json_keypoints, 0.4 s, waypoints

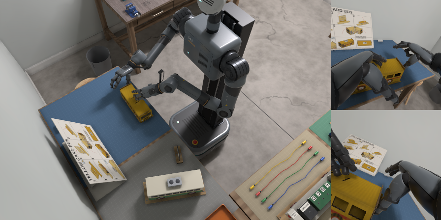R 511 -252 98, 56 31 -77, 81 -1 59, 96, tips 14 -14 121, 29 105 124, 6 107 125, -13 40 67. L 417 -146 111, 0 -70 -72, -100 3 -2, 96, tips 17 13 122, 29 -106 123, 6 -107 125, -18 -108 121. Base. Camera 815 711 1430, -28 -43 -86, -82 57 -2
{"right": {"points": [443.2, -288.9, 189.8, 464.2, -251.8, 63.6, 557.8, -252.6, 132.1], "thumb": [14.3, -13.7, 121.4], "index": [29.0, 105.4, 123.7], "middle": [5.6, 106.7, 124.9], "ring": [-13.1, 39.8, 67.2]}, "left": {"points": [417.5, -61.8, 197.2, 359.1, -143.8, 109.9, 475.0, -147.2, 112.5], "thumb": [16.7, 13.1, 121.8], "index": [29.1, -106.1, 123.4], "middle": [5.6, -106.9, 124.6], "ring": [-18.0, -107.6, 121.0]}, "base": [0.0, 0.0, 0.000]}

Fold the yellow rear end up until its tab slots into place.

{"right": {"points": [445.1, -297.5, 200.4, 461.9, -257.5, 74.4, 557.5, -258.8, 140.2], "thumb": [23.0, -11.5, 123.0], "index": [28.9, 106.5, 123.6], "middle": [5.6, 106.9, 124.9], "ring": [-13.5, 40.3, 67.7]}, "left": {"points": [424.1, -55.7, 205.6, 362.9, -137.8, 120.4, 478.8, -141.6, 119.6], "thumb": [17.4, 12.4, 121.9], "index": [29.2, -106.7, 122.8], "ring": [-18.1, -102.6, 121.9]}, "base": [0.0, 0.0, 0.001]}
